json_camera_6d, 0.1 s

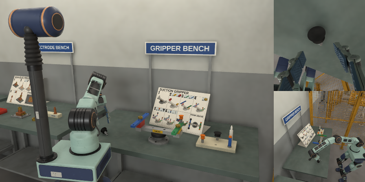R -239 218 1735, 24 96 -13, 85 -14 50, 68. Base. Camera 1581, -3 -97 -25
{"arm": {"position": [-0.239, 0.218, 1.735], "rotation": [-0.463, 0.231, 0.855, 0.854, -0.140, 0.501], "gripper": 0.068}, "base": [0.000, 0.000, 0.000]}

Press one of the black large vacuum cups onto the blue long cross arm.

{"arm": {"position": [-0.238, 0.240, 1.744], "rotation": [-0.487, 0.229, 0.843, 0.840, -0.141, 0.523], "gripper": 0.058}, "base": [0.000, 0.000, 0.000]}
